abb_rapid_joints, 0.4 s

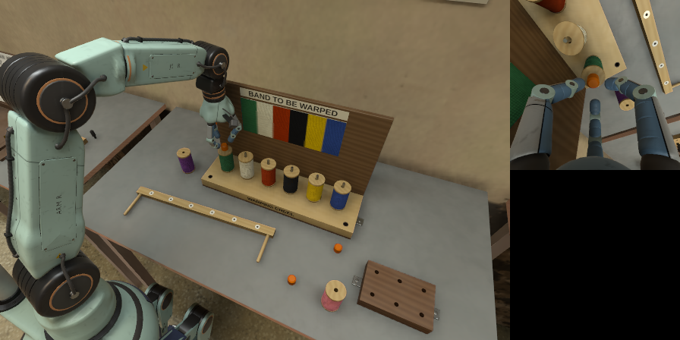R joints 12 13 89 2 69 -133, 469 -95 170, -1 0 -100, -50 87 1, 34, tips 0 -26 147, 22 12 147, -22 13 147. Torso joints 192. Base. Camera -62 -487 753, 59 31 -75, 43 -90 -4
MoveAbsJ [11.8,12.9,88.6,2.5,68.6,-132.5], vmax, fine, tool0;
g_MoveTo 34.5;
Set_thumb [0.0,-25.5,146.8];
Set_index [22.0,12.4,146.7];
Set_middle [-21.5,12.6,146.9];
Set_torso [191.7];
Set_base [0.0,0.0,0.0];

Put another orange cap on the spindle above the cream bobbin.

MoveAbsJ [2.2,10.0,92.8,0.6,63.9,-122.3], vmax, fine, tool0;
g_MoveTo 38.8;
Set_thumb [0.0,-27.3,147.0];
Set_index [24.2,13.5,146.8];
Set_middle [-23.6,14.1,147.3];
Set_base [-0.1,-0.2,0.0];
